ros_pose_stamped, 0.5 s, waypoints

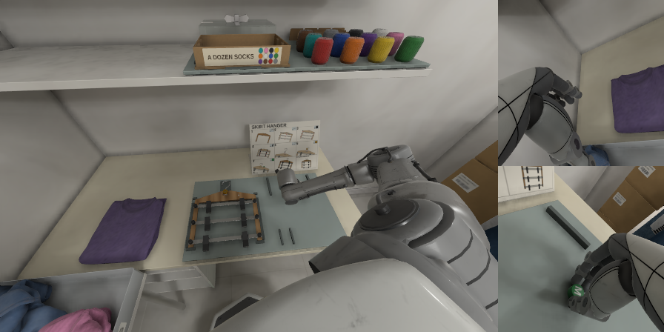R 436 -503 791, -1 -1 -100, -18 -98 1, 15, tips 16 35 134, 26 67 135, 6 66 135, -11 44 70. L 496 449 1171, 0 0 -100, -100 0 0, 104, tips 9 10 133, 25 -112 135, 6 -113 135, -11 -113 131. Base. Head -29 46. Camera 125 -38 1535, 61 -33 -72, -48 -88 0
right_pose: {position: {x: 0.4365, y: -0.5035, z: 0.7905}, orientation: {x: 0.996, y: -0.089, z: -0.002, w: 0.004}}
right_gripper: {position: 0.0150}
right_thumb: {thumb_x: 0.0160, thumb_y: 0.0351, thumb_z: 0.1342}
right_index: {index_x: 0.0255, index_y: 0.0671, index_z: 0.1355}
right_middle: {middle_x: 0.0063, middle_y: 0.0655, middle_z: 0.1353}
right_ring: {ring_x: -0.0109, ring_y: 0.0435, ring_z: 0.0697}
left_pose: {position: {x: 0.4958, y: 0.4491, z: 1.1714}, orientation: {x: 0.707, y: -0.707, z: -0.001, w: 0.001}}
left_gripper: {position: 0.1037}
left_thumb: {thumb_x: 0.0088, thumb_y: 0.0099, thumb_z: 0.1331}
left_index: {index_x: 0.0249, index_y: -0.1125, index_z: 0.1348}
left_middle: {middle_x: 0.0065, middle_y: -0.1126, middle_z: 0.1353}
left_ring: {ring_x: -0.0114, ring_y: -0.1133, ring_z: 0.1313}
base: {forward: 0.0000, left: 0.0000, turn_left: 0.000}
head: {pan: -0.499, tilt: 0.798}

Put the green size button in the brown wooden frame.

right_pose: {position: {x: 0.4542, y: -0.4738, z: 0.8292}, orientation: {x: 0.993, y: 0.115, z: -0.001, w: 0.001}}
right_gripper: {position: 0.0000}
right_thumb: {thumb_x: 0.0170, thumb_y: 0.0464, thumb_z: 0.1312}
right_index: {index_x: 0.0245, index_y: 0.0621, index_z: 0.1335}
right_middle: {middle_x: 0.0066, middle_y: 0.0584, middle_z: 0.1327}
right_ring: {ring_x: -0.0109, ring_y: 0.0446, ring_z: 0.0639}
left_pose: {position: {x: 0.4954, y: 0.4492, z: 1.1716}, orientation: {x: 0.707, y: -0.707, z: -0.001, w: 0.001}}
base: {forward: 0.0000, left: 0.0000, turn_left: -0.001}
